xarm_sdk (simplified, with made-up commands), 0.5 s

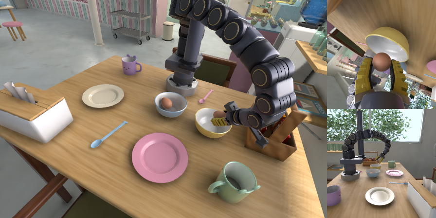R -222 252 107, 38 -61 -69, 53 76 -38, 38. Camera -172 687 450, 27 -71 -66, -90 -42 8
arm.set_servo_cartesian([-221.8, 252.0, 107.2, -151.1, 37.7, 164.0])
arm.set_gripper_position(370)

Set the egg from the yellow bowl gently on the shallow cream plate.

arm.set_servo_cartesian([-151.0, 318.5, 118.1, -156.7, 30.6, 162.7])
arm.set_gripper_position(323)
